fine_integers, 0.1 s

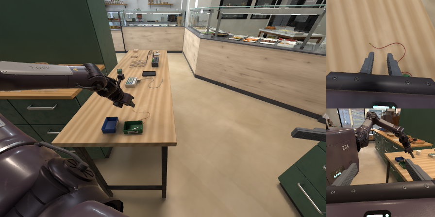R 352 -73 312, -38 92 -7, 92 38 10, 110. L 460 548 91, 57 17 -81, 28 -96 0, 29. Camera 122 54 500, 63 49 -61, 61 -79 0
35215,-7315,31206,-8917,-14881,-9730,11000,46019,54815,9141,-28735,-4027,-9403,2932

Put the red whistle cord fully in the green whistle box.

35202,-7319,31208,-8903,-14884,-9739,11000,47168,56431,8628,-27809,-6074,-9320,2932
